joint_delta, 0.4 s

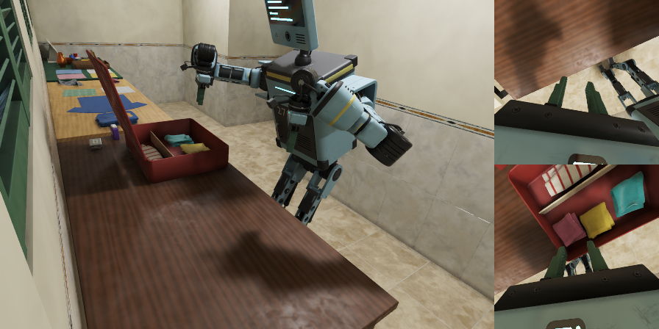R joints 112 51 -66 116 94 -111 84, 441 -252 305, 13 -5 -99, -33 -94 0, 40. L joints 96 60 -48 119 97 -115 17, 407 307 294, 5 -5 -100, -65 -76 1, 36. Torso joints 457. Base. Camera 1040 917 654, -54 -71 -45, -81 58 6

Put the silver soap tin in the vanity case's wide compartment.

R500502501501500501499500 L502498500500500499502500 B485460536
